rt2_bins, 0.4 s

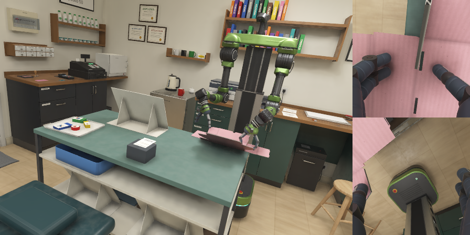R 419 -253 907, 2 0 -100, -45 -89 -1, 126, tips 0 -75 146, 12 74 147, -12 74 147. L 590 126 881, 25 4 -97, 1 -100 -4, 61, tips 0 41 145, 12 -37 146, -12 -38 146. Base. Camera 2053 190 1439, -88 -37 -29, -41 90 12

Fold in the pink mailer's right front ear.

0 123 139 115 128 130 120 0 128 128 128 128 128 128 128 128 128 128 128 128 128 128 128 168 128 122 127 128 130 128 128 131 128 128 128 128
